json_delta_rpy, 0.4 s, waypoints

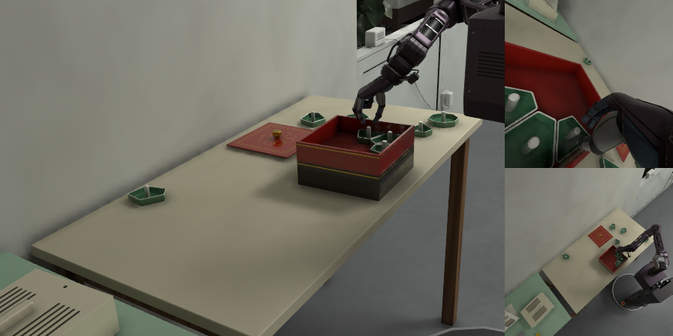R 401 19 132, 5 5 -100, 72 70 7, 20, tips 13 23 105, 20 56 106, 6 55 105, -8 34 55, -18 33 50. Base. Camera -498 1273 673, 68 -62 -40, -70 -71 -8

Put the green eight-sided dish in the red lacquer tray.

{"arm": {"position": {"x": 28.2, "y": -74.5, "z": 12.2}, "rotation": {"roll": -0.3, "pitch": 0.1, "yaw": 3.0}, "thumb": {"thumb_x": 0.0, "thumb_y": -0.6, "thumb_z": 0.1}, "index": {"index_x": 0.0, "index_y": -1.0, "index_z": 0.0}, "middle": {"middle_x": 0.0, "middle_y": -0.1, "middle_z": 0.0}, "ring": {"ring_x": 0.0, "ring_y": 0.0, "ring_z": 0.1}, "little": {"little_x": 0.2, "little_y": 0.0, "little_z": -0.3}}, "base": {"forward": 0.0, "left": -0.1, "turn_left": 0.0}}
